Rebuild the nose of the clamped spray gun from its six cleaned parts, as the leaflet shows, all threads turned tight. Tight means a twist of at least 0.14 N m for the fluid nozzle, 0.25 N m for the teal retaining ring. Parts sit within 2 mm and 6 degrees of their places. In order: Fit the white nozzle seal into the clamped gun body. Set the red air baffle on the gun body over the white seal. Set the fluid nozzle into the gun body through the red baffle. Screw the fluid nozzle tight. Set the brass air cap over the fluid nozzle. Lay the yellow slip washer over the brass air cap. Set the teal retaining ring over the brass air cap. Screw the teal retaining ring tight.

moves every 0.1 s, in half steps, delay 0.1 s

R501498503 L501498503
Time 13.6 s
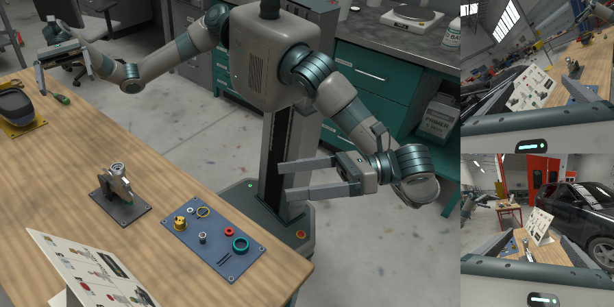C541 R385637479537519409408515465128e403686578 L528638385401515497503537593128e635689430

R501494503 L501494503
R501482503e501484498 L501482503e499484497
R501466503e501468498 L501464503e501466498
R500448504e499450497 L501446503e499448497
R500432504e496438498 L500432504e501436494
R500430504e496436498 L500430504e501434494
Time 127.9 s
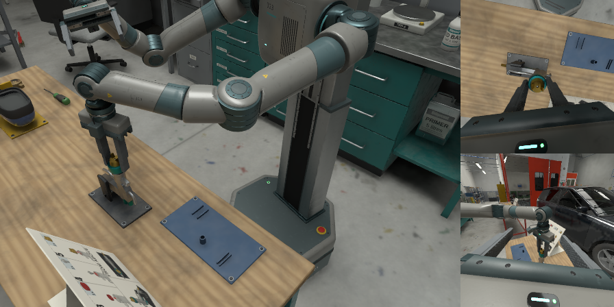C541 R411609486537519409408515465128e429659585 L422678438500600500586500448048e507616426

L504498500500640500500
L504498500500640500500
L504498500500640500500
L504498500500642500500e493492506
L504498502500642500500
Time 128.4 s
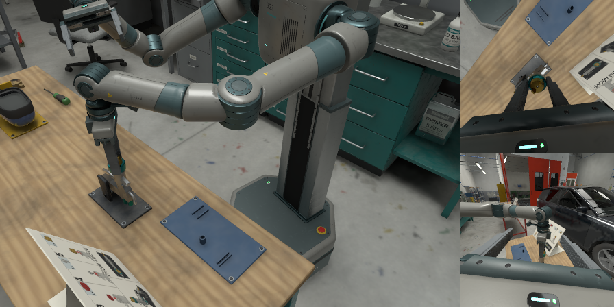C541 R411609486537519409408515465128e429659585 L422678437500600500508500400048e507615426

L504498502500642500500
L504498502500640500500
L504498502500640500500e493490506
L504498502500640500500
L504498502500642500500
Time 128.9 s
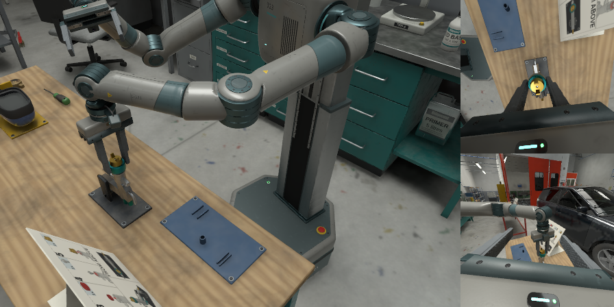C541 R411609486537519409408515465128e429659585 L422678437500600500423500436048e507613425

L504498502500642500500
L505498502500642500500
L505498502498640499500
L505498502498640499500e492494508
L505498502500640500500
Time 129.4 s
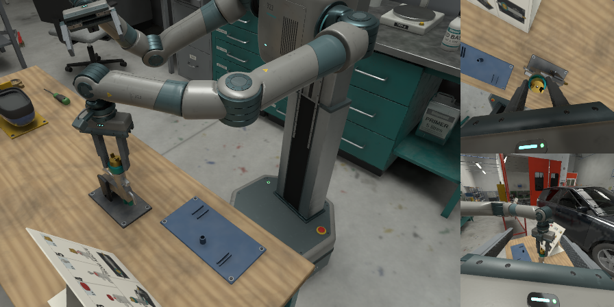C541 R411609486537519409408515465128e429659585 L422678437500600500403500526048e507612425

L505498502501642498500
L505498502501642498500
L505498502501642498500e492492509
L505498502499634497500
L505498502498598499500
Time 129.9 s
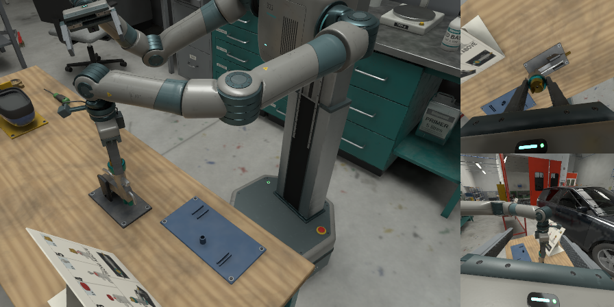C541 R411609486537519409408515465128e429659585 L422678437500600500466500594048e507611425

L506498501500556500500
L506498501500524500500
hold
hold
hold
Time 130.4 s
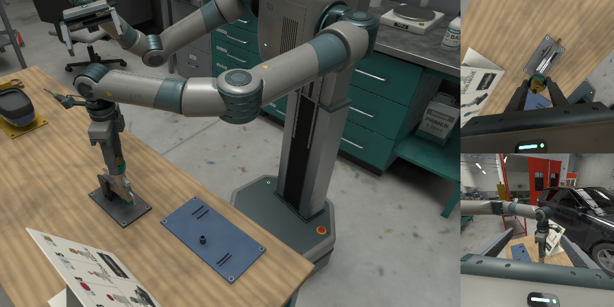C541 R411609486537519409408515465128e429659585 L422678437500600500499500600048e507610425

L506498501500500500511
hold
hold
hold
L502498501500492500500
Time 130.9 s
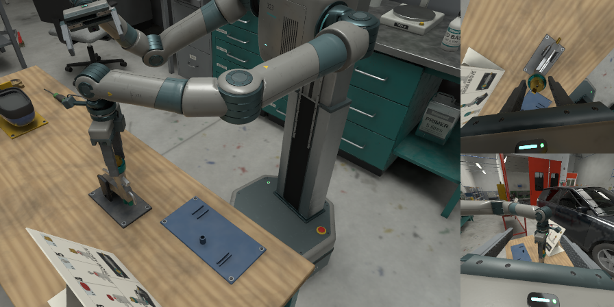C541 R411609486537519409408515465128e429659585 L423678437500600500500500600059e508610425

L502498501500452500500
L504498502500408500500
L504498500500372500500
L504498500500356500500e494504508
L503498499500350500500
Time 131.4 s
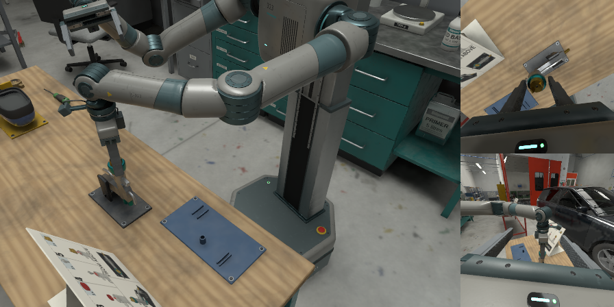C541 R411609486537519409408515465128e429659585 L422678438500600500454500589059e507611425

L503498499500348500500
L503498499500348500500
L504498500500348500500e495504507
L504498500500348500500
L504498500500346500500
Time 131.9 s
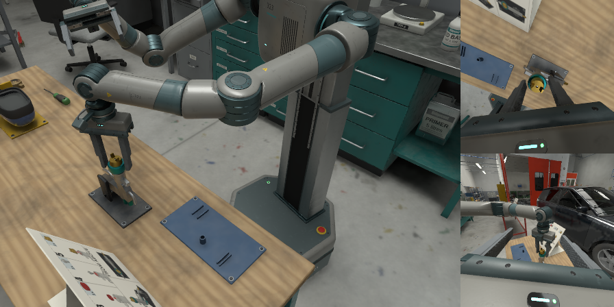C541 R411609486537519409408515465128e429659585 L422678438500600500400500506059e507612425

L504496500500346500500
L504498500500346500500
L504498500500348500500e495504507
L504498502500348500500
L504498502500348500500
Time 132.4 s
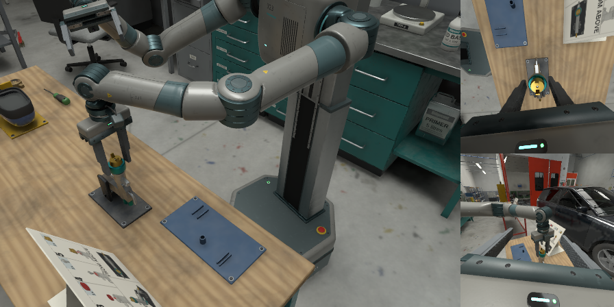C541 R411609486537519409408515465128e429659584 L422678438500600500444500417059e507613425

L504498500500346500500
L504498500500346500500
L503498499500348500500e493510510
L503498499500348500500
L504498500500348500500
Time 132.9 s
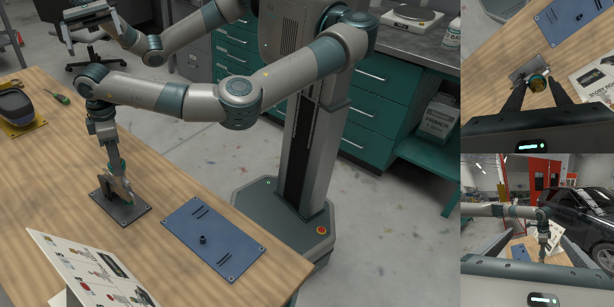C541 R411609486537519409408515465128e429659584 L422678438500600500543500410059e507615426

L504498500500346500500e494508508
L504498500500354500500
L504498500500394500500
L504498502500438500500
hold
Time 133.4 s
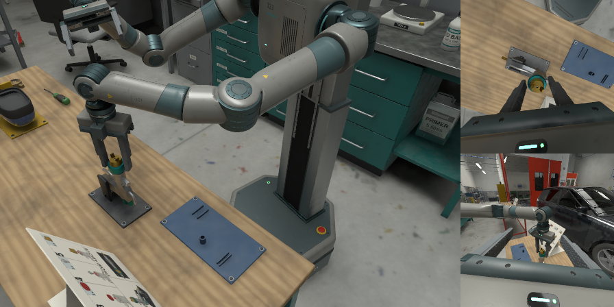C541 R411609486537519409408515465128e429659585 L422678438500600500598500481059e507616426

hold
hold
L503498499499500502484
hold
hold
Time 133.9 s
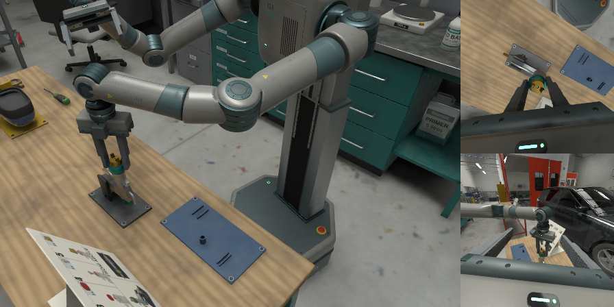C541 R411609486537519409408515465128e429659585 L422678438500600500599500487048e507617426

hold
L504498500500508500500
L504498500500546500500
L504498500500592500500
L504498500500628500500e494488504
L504498500500644500500
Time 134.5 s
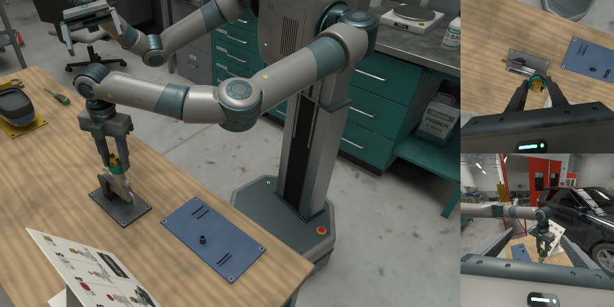C541 R411609486537519409408515465128e429659585 L422678438500600500592500460048e507617426

L504498500500650500500
L503498499500652500500
L503498499500652500500
L503498499500652500500e493488506
L503498499500654500500
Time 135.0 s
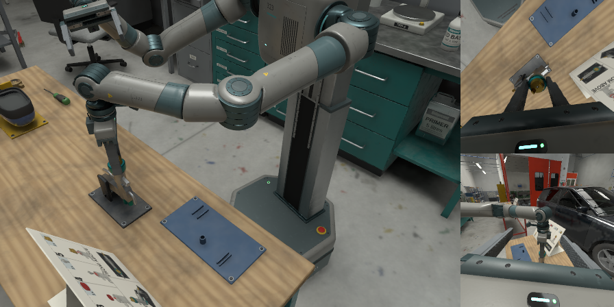C541 R411609486537519409408515465128e429659585 L423678438500600500515500401048e507615426

L502498501500654500500
L504498502500654500500
L504498502500654500500
L504498502500654500500e493490506
L504498502500654500500
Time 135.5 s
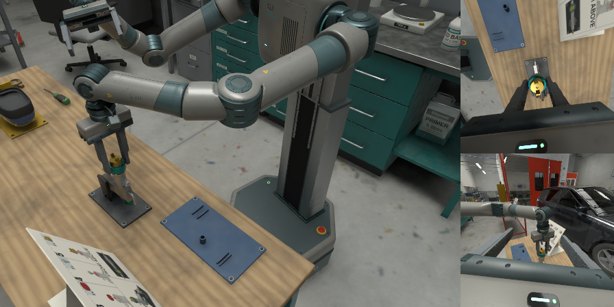C541 R411609486537519409408515465128e429659584 L422678437500600500422500437048e507613425

L503498503500652500500
L505498504500652500500
L505498504500652500500
L505498502501654498500e494496508
L505498502501654498500
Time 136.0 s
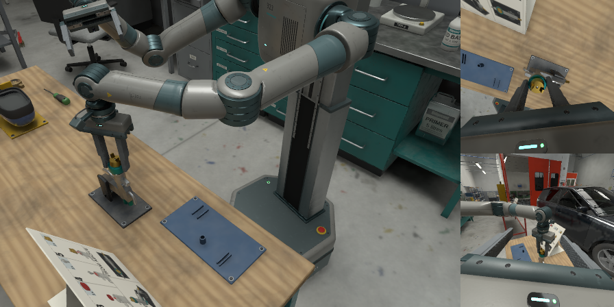C541 R411609486537519409408515465128e429659585 L422678437500600499406500535048e507612425

L505498502501654498500
L505498502501654498500
L507498503501646498500e495492507
L507498503500608500500e494492504
Le494496504
